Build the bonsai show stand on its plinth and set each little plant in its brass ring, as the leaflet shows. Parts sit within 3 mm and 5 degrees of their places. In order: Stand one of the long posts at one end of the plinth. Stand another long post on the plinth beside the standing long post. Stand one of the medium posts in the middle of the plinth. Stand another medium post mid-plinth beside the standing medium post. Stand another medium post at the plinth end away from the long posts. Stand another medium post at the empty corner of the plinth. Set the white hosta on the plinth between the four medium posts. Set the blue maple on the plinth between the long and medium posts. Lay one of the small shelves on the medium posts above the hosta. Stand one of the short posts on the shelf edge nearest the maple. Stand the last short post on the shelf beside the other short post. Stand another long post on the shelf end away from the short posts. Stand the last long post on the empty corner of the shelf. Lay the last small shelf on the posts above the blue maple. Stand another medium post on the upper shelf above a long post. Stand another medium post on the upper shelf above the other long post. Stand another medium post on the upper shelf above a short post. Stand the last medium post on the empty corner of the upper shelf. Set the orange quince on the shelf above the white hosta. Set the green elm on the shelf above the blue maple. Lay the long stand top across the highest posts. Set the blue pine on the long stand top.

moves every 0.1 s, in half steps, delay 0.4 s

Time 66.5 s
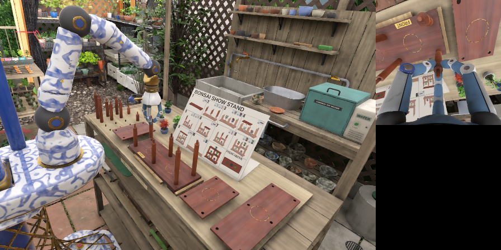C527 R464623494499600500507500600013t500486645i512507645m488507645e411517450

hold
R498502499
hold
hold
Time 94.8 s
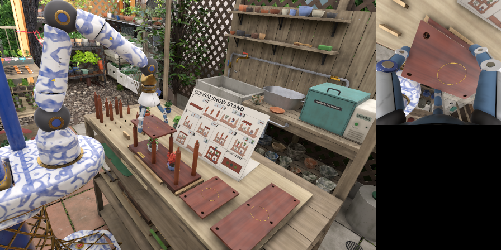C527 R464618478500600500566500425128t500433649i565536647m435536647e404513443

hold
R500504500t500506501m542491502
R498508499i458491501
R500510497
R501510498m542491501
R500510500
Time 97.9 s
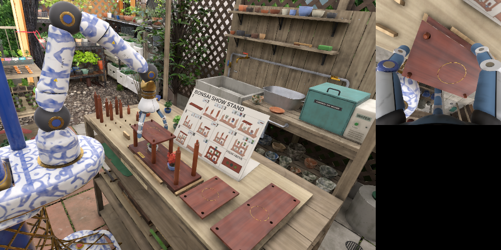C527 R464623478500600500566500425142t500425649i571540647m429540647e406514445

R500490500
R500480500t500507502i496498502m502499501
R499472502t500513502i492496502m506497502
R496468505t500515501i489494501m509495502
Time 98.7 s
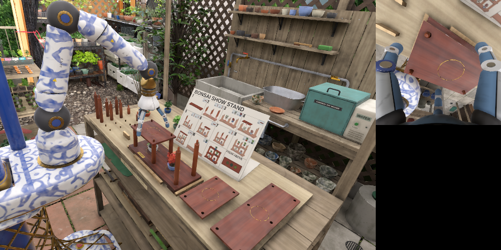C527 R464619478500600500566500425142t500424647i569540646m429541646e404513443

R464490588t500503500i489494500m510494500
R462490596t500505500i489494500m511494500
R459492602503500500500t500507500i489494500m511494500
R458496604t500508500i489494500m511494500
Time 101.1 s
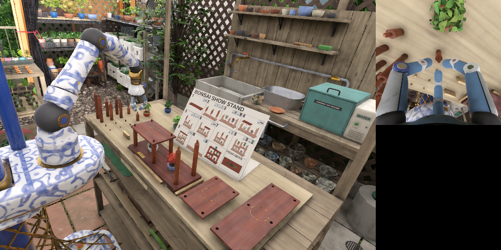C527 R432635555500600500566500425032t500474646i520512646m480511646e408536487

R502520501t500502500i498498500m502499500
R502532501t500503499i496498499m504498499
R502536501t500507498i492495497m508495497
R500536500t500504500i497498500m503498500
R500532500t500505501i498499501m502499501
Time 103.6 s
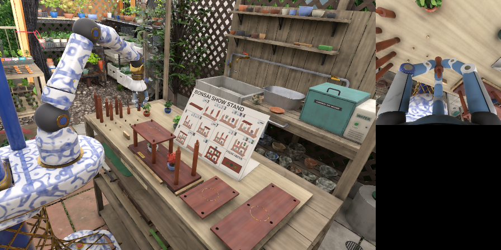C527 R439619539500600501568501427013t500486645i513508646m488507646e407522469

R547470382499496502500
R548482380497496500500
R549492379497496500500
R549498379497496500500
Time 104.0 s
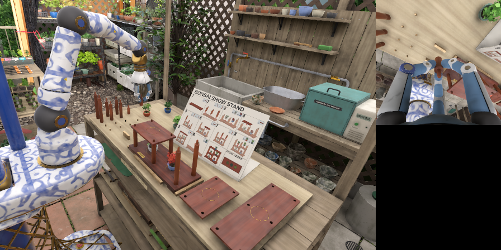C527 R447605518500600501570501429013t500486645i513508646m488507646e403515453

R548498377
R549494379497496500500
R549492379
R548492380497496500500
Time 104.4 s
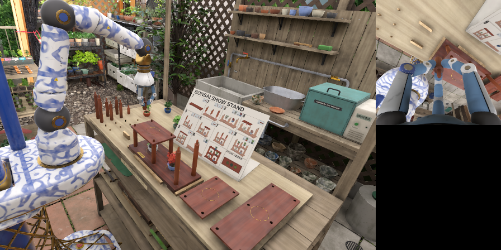C527 R457602494500600501573501431013t500486645i513508646m488507646e399512442

R544492385
R537492402498498499500
R529494427498498499500
R517504456
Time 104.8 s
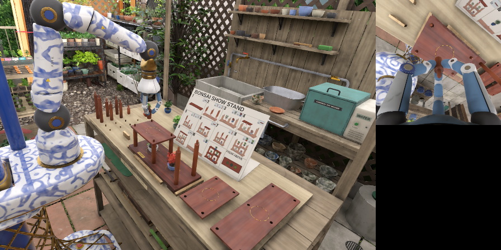C527 R468601469500600501574501433013t500486645i513508646m488507646e398512436

R507514477
R501516490
R500510494
R500506497
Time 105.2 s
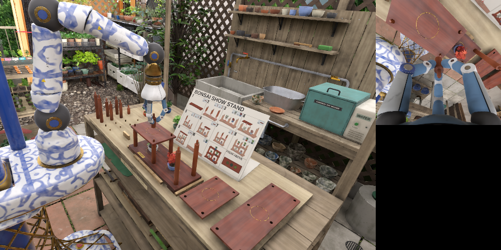C527 R474600451500600501575501434013t500486645i513508646m488507646e399512434

hold
R500502500
hold
hold
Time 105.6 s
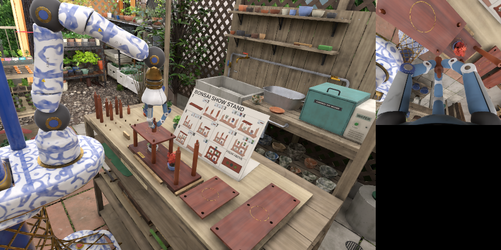C527 R475602448500600501575500434013t500486645i513508646m488507646e400512434

hold
R499506507t500513493i480489487
R498516514498500499500
R500530516
R501538511
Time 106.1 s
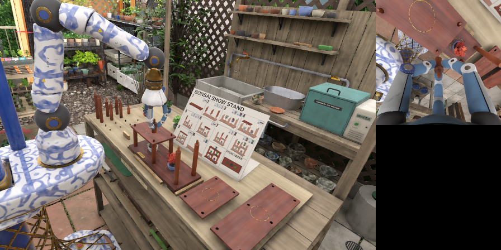C527 R475603448500600500575500434013t500486645i513508646m488507646e400512435

R499536502
R498530493
R497522492
R500516494
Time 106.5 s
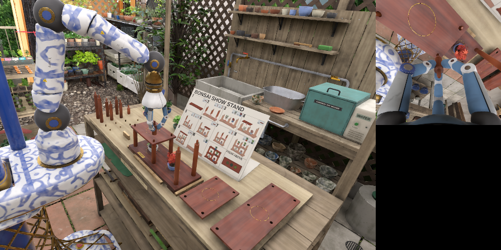C527 R475608451501600500575499434013t500486645i513508645m488507646e402512436

R498512499
R500510500
hold
R500502500
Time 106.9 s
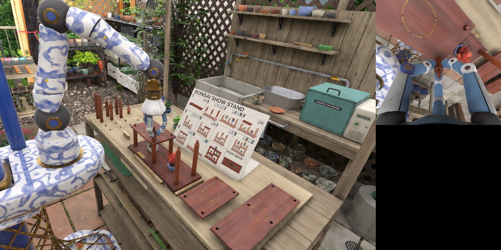C527 R475613449501600500575499434013t500486645i513508645m488507646e403513437

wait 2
R500498500t500507497i490494495m510495495
R500496500t500499500i499500500m501500500
Ri501500500m499500500
Rt500499500i501501500m499501500
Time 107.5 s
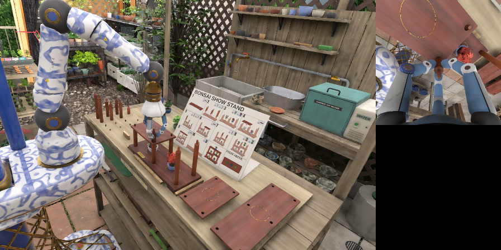C527 R475615449501600500575499434013t500486645i513508645m488507646e404513437

Rt500499499i501501499m499501499
Rt500498499i502501499m498501499
Rt500491500i507504500m492505500
Rt500491501i507504501
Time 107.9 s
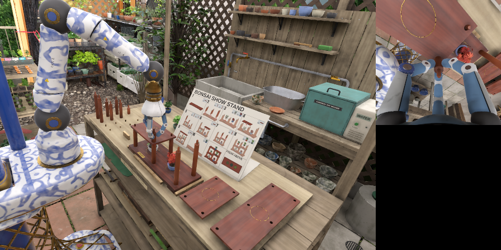C527 R475614449501600500575499434017t500484646i515508646m486508646e404513437

hold
R500498500t500497501
R500488500
R499474502
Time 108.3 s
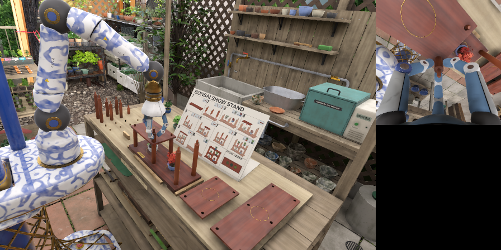C527 R475614449501600500575499434030t500477646i520512646m480512646e404513437

R495452512500498500500
R489434525500496500500
R473436559500494500500
R457450590500492500500
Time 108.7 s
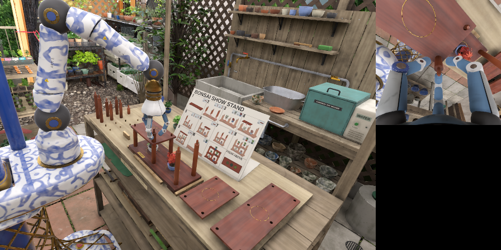C527 R475612449501600500575499434036t500474647i522513646m478513646e403512436

R447468613500490500500
R444482620500490500500
R442494622502490501500
R442500622502490501500
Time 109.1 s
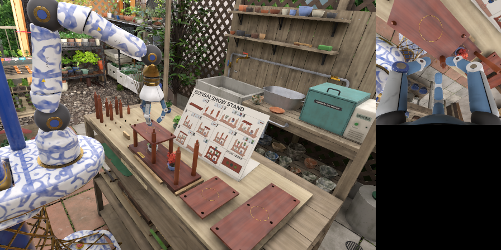C527 R469600461501600500578499438036t500474647i522513646m478513646e396511434

R442500625502490501500
R441500623502490501500
R442502622503490503500
R442502622503490503500
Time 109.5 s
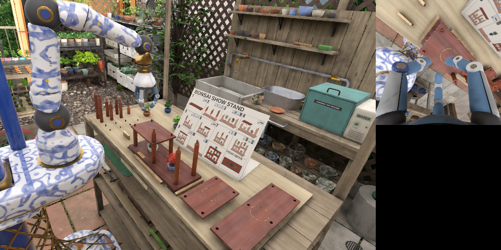C527 R457597486502600499582498443036t500474647i522513646m478513646e395512437

R444502623502490501500
R444502623503490500500
R442510622503490500500
R444520620502490501500
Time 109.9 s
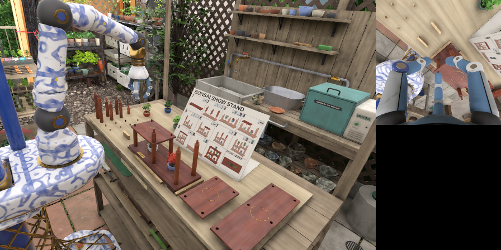C527 R445597511501600499586499450036t500474647i522513646m478513646e399513447

R445534619502490501500
R447548616503490500500
R450562607503490500500
R452574601503490500500
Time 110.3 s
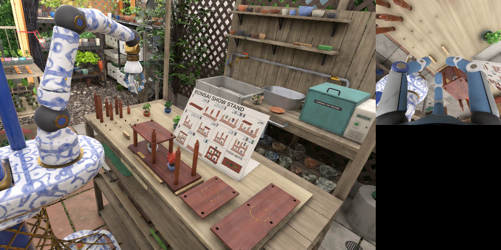C527 R432599536501600499590499456036t500474647i522513646m478513646e403519463

R459588594503490500500
R462594586503492500500
R467590575503492500500
R473578559503494500500
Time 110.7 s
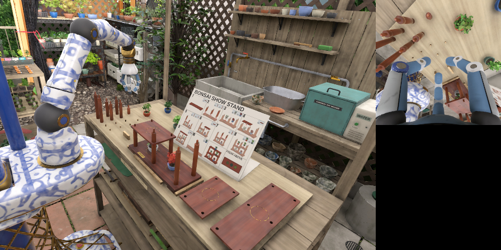C527 R421611559500600499593499462036t500474647i522513646m478513646e404530482

R486560538503496500500
R494542519
R500524506
R502514501
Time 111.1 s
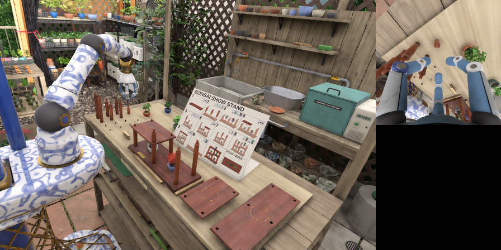C527 R414627573500600499594500467036t500474647i522513646m478513646e404542494

hold
hold
R501500498
hold
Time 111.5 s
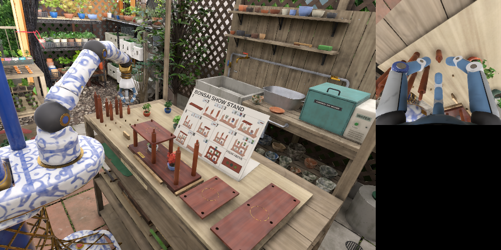C527 R413635577500600500595500468036t500474647i522513646m478513646e403549500

R500502500t500502500i499499500m501499500
R500510500t500503499i496498499m503498499
R501520498t500502500i499499500m501499500
R503530500t500502500i498499500m501499500
R503536500t500506498i493496497m507496497
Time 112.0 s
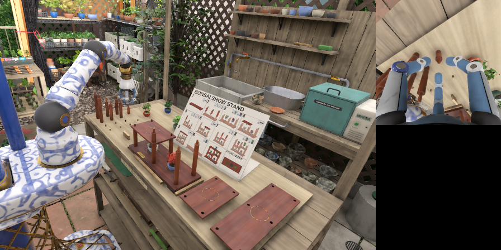C527 R413635577500600500595500468036t500474647i522513646m478513646e403549500

R501538498t500504501i497498501m503498501
R500534500t500503501i496498501m506496501
R500522500t500502501m505497502
R500512500t500505500i496498500m503498500
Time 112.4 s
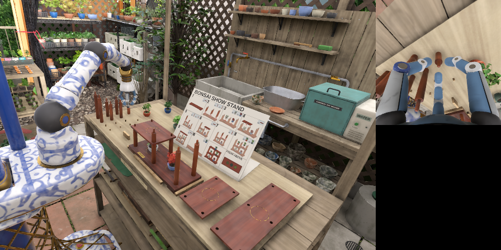C527 R413641577500600500595500468029t500478646i519511646m480512645e404551501

Rt500502499i498499499m502499499
Rt500508497i490494495m509495495
Rt500512494i484491491m515491491
Rt500514493i482490489m517490489
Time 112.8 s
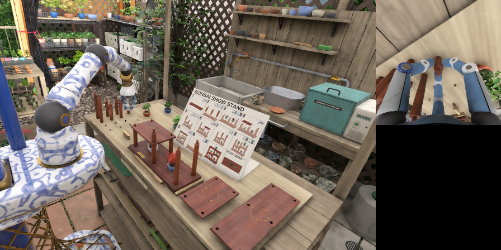C527 R413646577500600500595500468018t500482647i515509647m486508647e404553502

R500498500
R500488500t500514493i483490489m517491490
R501476498m516491490
R505464491
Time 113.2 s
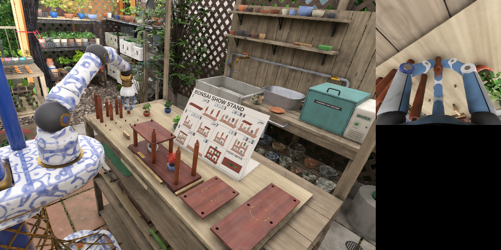C527 R413646577500600500595500468014t500485646i513508646m488507645e404553502

R513452479499498502500e512470476
R526430464e518452460
R537412448500498500500
R545400436500498500500t500515492i482488488m518490489
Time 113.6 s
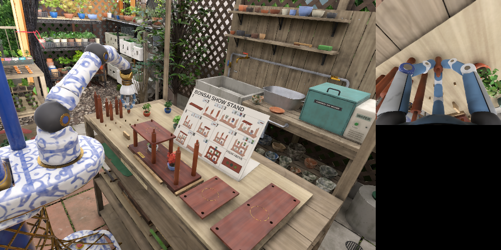C527 R414642576500600500595500468013t500485646i513508645m488507645e404550501

R550398427
R557406419497496500500
R562416413
R565430406497496500500
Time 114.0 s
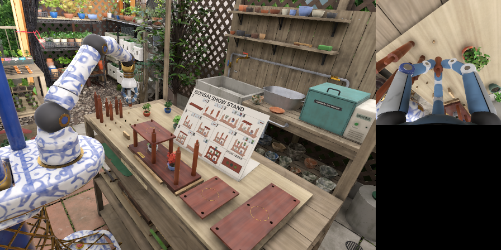C527 R420625567500600501595500470013t500485646i513508645m488507645e407538490

R569444399
R574462393499496502500
R577476389
R578488388497496500500
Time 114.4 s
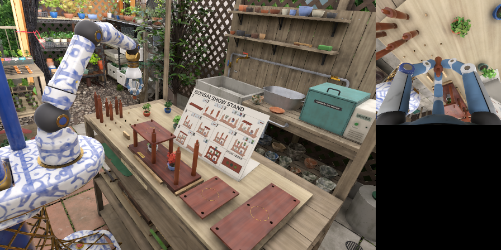C527 R433608549500600501596500472013t500485646i513507645m488507645e408526474

R577496389497496500500
R578498388497496500500
R578498388
R578498388498496499500
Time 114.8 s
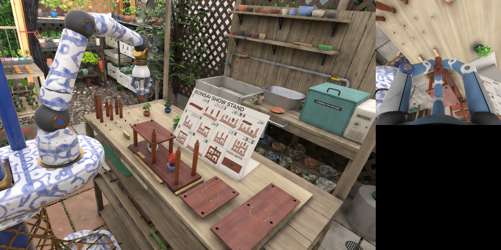C527 R448602527500600501597501475013t500485646i513507645m488507645e408518459

R577496389498496499500
R576496388
R577494389497498500500
R576492391497496500500
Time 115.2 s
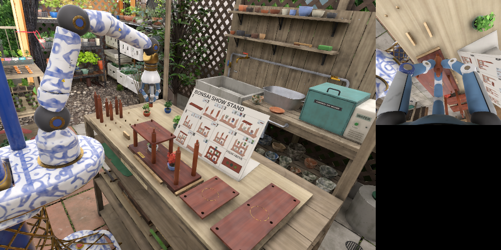C527 R465602504500600501597500477013t500485646i513507645m488507645e409516450

R573492394m517489490
R561492408498498499500
R550494427
R532504454
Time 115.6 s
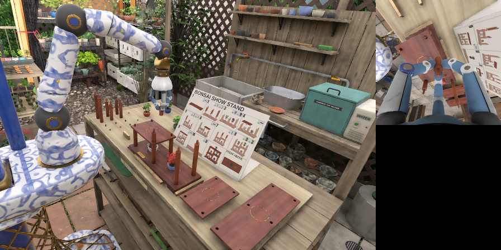C527 R481601481499600500598501480013t500485646i513507645m488507645e412516445

R515514476
R504516490
R501510496
R501506498
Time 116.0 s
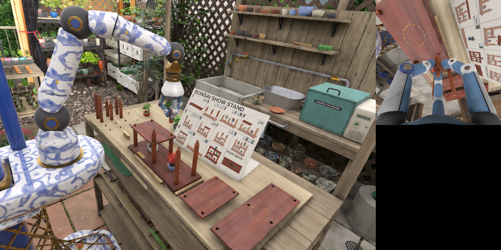C527 R492600465500600500598500480013t500485646i513507645m488506645e416517442

hold
hold
R500500500500498500500
hold
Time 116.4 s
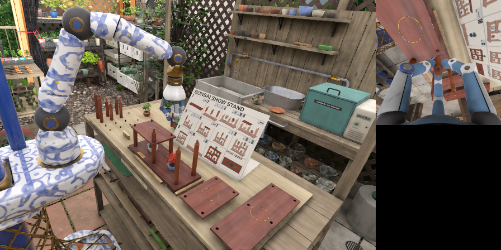C527 R492603463500600500598500480013t500485646i513507645m488506645e417517442

hold
R498506506502500501500
R495516509503500503500
R495530509505500504500
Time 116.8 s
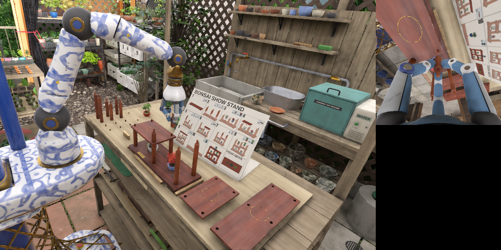C527 R492603463500600500598500481013t500485646i513507645m488506645e417517442

R496540505
R500538497502500501500
R502528494
R502520491
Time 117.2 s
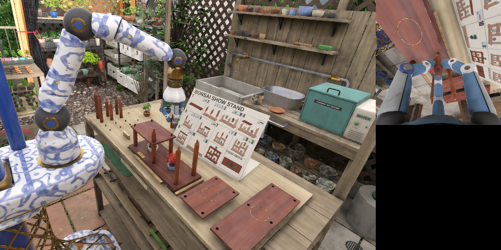C527 R492606465498600502598502481013t500485646i513507645m488506645e419518443

R502516494
R501514498
R499510502
hold
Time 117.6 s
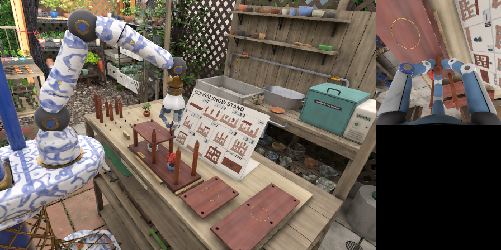C527 R492613464498600502598503481013t500485646i513507645m488506645e421519443

hold
hold
R500500500t500508496i490493495m509495495
R500498500t500501500i499500500m501500500
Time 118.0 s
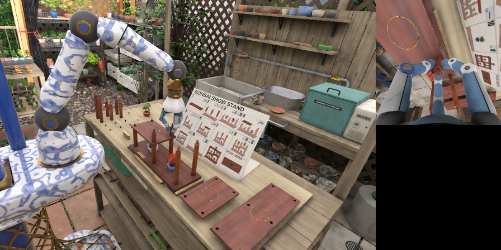C527 R492615464498600502598503481013t500485646i513507645m488506645e421519443

Rt500499500i501500500m499500500
Rt500499500i501501500m499501500
Rt500498499i501501499m498501499
Rt500498499i502501499
Rt500491500i508504500m491505500
Rt500492501m492505501
hold
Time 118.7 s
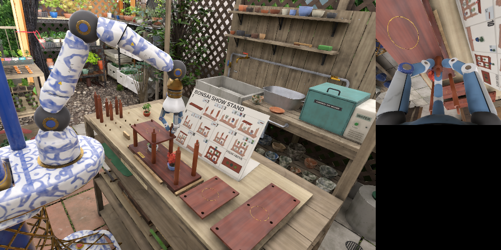C527 R492614464498600502598503481018t500482646i515509646m486508646e421519443

R500498500i503502501m497502501
R500488500
R497478500
R489474501
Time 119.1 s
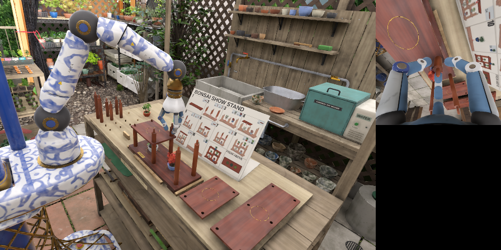C527 R492614464498600502598503481034t500474646i522512646m479512646e421519443

R476474503
R446478511
R414482520500498500500
R389484531500496500500
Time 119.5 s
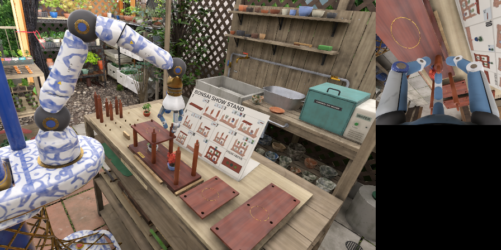C527 R491611464498600502598502481036t500474647i523513647m478513647e419518443

R379484539
R379488549499496502500
R381490558
R386492571500496503500
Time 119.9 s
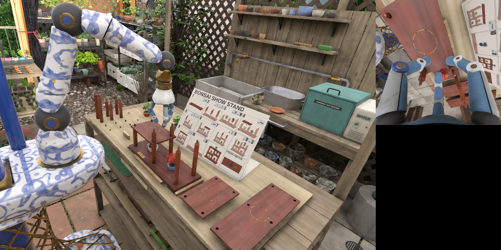C527 R475607468499600502598502483036t500474647i523513647m478513647e406513439

R391492577502496501500
R397496585500496500500
R400498591
R403500594500496503500
